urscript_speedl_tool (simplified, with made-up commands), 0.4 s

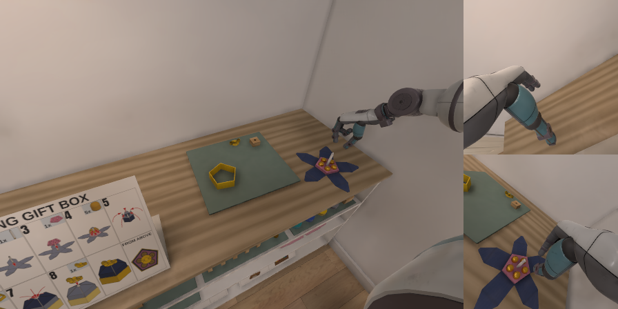R 448 511 605, 0 100 -1, -55 0 84, 11, tips 21 36 154, 24 80 155, 9 55 93. L -584 270 321, 2 100 0, 41 -1 -91, 119, tips 22 14 152, 30 -130 154, 6 -130 154. Base. Head -24 44. Camera 1464, 0 69 72, 100 0 0

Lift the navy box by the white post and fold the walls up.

right: speedl(in_tool([0.051, 0.073, 0.000, 0.00, 0.00, -0.10]), a=5)
right: rq_move(230)
right: set_thumb([0.000, 0.000, 0.000])
right: set_index([0.000, 0.000, 0.000])
right: set_middle([0.000, 0.000, 0.000])
left: speedl(in_tool([0.000, 0.000, 0.000, 0.00, 0.00, 0.00]), a=5)
left: rq_move(0)
left: set_thumb([0.000, 0.000, 0.000])
left: set_index([0.000, 0.000, 0.000])
left: set_middle([0.000, 0.000, 0.000])
set_base([0.003, -0.006, -0.088])
set_head([0.00, 0.00])
